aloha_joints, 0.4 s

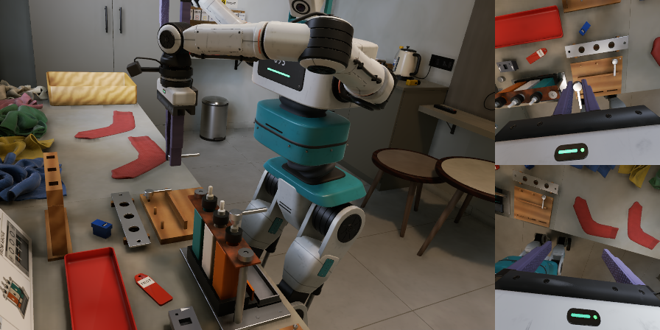R joints 147 57 -104 106 130 -113 53, 330 -283 1194, 0 0 -100, 0 -100 0, 128. L joints 113 23 -108 88 -69 83 -127, 487 94 990, 0 1 -100, -13 -99 -1, 22. Torso joints 346. Base. Camera 845 884 1362, -53 -75 -40, -84 54 10
[1.970, 0.393, -1.884, 1.528, -1.198, 1.449, -2.218, 0.17, 2.559, 0.994, -1.823, 1.848, 2.261, -1.977, 0.932, 1.00, 0.346, 0.000, 0.000, 0.000]

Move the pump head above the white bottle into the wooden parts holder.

[1.780, 0.176, -1.939, 1.394, -1.304, 1.285, -2.129, 0.00, 2.559, 0.993, -1.823, 1.846, 2.262, -1.978, 0.931, 1.00, 0.346, 0.000, 0.000, 0.000]
